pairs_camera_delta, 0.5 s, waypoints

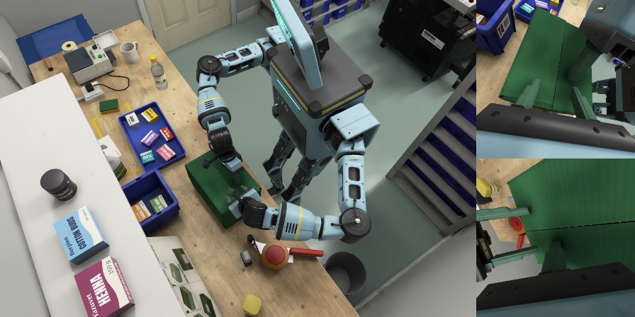R -4 86 1314, 27 75 61, -51 -42 75, 0. L -8 135 1280, -31 -22 93, 80 -59 12, 60. Base. Camera 1398, -2 -49 -87

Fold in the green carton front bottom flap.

R: position x=-5 y=-9 z=-14 rotation rx=-1.4 ry=-4.1 rz=+1.4 grip=+15 | L: position x=+6 y=+5 z=+15 rotation rx=-6.1 ry=-5.8 rz=+3.7 grip=-1 | base forward=+0 left=+0 turn_left=+0.0
